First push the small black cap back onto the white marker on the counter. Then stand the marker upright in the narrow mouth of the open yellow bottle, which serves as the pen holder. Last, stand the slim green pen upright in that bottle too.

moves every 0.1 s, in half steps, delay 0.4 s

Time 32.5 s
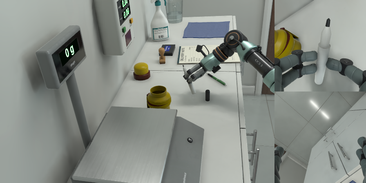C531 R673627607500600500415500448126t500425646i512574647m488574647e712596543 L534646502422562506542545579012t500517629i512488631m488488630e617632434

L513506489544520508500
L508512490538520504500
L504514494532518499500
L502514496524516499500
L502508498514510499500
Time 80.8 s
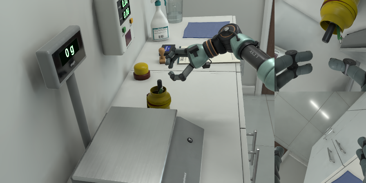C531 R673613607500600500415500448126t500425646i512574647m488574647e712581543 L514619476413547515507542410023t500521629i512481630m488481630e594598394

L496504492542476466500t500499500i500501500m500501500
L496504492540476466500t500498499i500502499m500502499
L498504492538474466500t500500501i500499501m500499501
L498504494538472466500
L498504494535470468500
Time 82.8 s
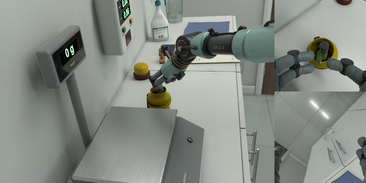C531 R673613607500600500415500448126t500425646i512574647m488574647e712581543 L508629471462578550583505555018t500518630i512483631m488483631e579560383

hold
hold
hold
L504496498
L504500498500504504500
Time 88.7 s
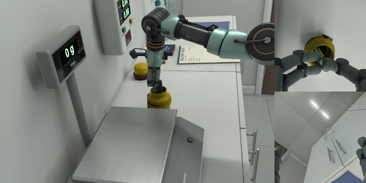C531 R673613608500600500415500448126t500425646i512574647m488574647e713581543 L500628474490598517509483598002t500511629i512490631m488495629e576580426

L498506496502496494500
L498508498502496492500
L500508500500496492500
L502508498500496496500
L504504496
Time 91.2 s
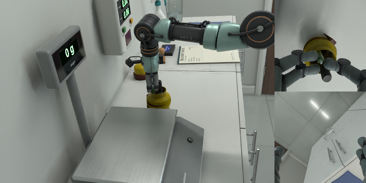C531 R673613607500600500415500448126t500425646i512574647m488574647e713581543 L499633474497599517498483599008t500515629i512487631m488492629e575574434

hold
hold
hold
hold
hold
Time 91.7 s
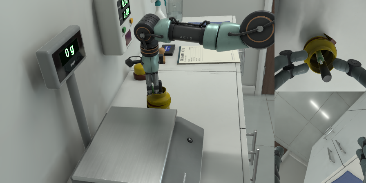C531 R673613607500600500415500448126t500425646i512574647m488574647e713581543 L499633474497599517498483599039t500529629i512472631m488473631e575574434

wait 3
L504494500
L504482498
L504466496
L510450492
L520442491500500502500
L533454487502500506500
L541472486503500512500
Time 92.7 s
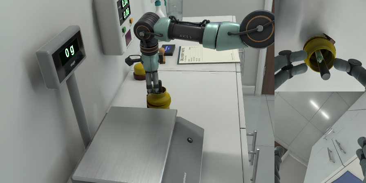C531 R673613607500600500415500448126t500425646i512574647m488574647e713581543 L499630474497599516498483599040t500529629i512472631m488472631e574574434

L545482486503500514500
L549482486505500516500
L555482486505500516500
L555482486505500514500
L542484490504500510500
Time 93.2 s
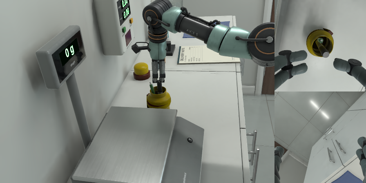C531 R673613607500600500415500448126t500425646i512574647m488574647e713581543 L505620472490598518500482598040t500529629i512472631m488472631e576579421

L526488493504500506500
L512494497
hold
hold
hold
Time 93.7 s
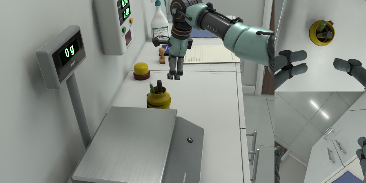C531 R673612607500600500415500448126t500425646i512574647m488574647e713581543 L517616469478595521502479598040t500529629i512472631m488472631e578574395

hold
hold
hold
L502498496
hold
hold
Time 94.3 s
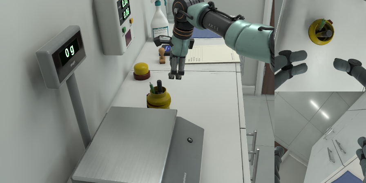C531 R673613607500600500415500448126t500425646i512574647m488574647e712581543 L517616469478595522502478598040t500529629i512472631m488472631e577570392

hold
hold
hold
hold
hold
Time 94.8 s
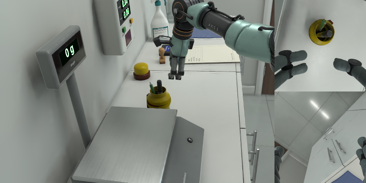C531 R673613607500600500415500448126t500425646i512574647m488574647e712581543 L517616469478595522502478598040t500529629i512472631m488472631e577570392

hold
hold
hold
hold
hold
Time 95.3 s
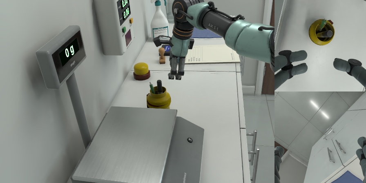C531 R673613607500600500415500448126t500425646i512574647m488574647e712581543 L517616468478595522502478598040t500529629i512472631m488472631e577570392

done
